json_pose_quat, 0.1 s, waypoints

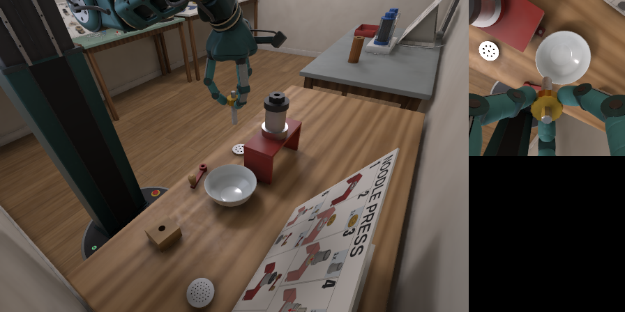R 552 84 279, 0 -1 -100, -5 -100 1, 26, tips 0 -21 152, 18 11 152, -19 11 152. Base. Camera 828 -334 526, -43 64 -64, 85 53 -5
{"arm": {"position": [0.552, 0.084, 0.279], "rotation": [0.003, 1.000, -0.023, -0.001], "gripper": 0.026, "thumb": [0.000, -0.021, 0.152], "index": [0.018, 0.011, 0.152], "middle": [-0.019, 0.011, 0.152]}, "base": [0.000, 0.000, 0.000]}

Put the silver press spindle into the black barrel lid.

{"arm": {"position": [0.575, 0.168, 0.314], "rotation": [0.000, 0.997, 0.075, -0.002], "gripper": 0.012, "thumb": [0.000, -0.011, 0.147], "index": [0.004, 0.003, 0.145], "middle": [-0.005, 0.003, 0.145]}}
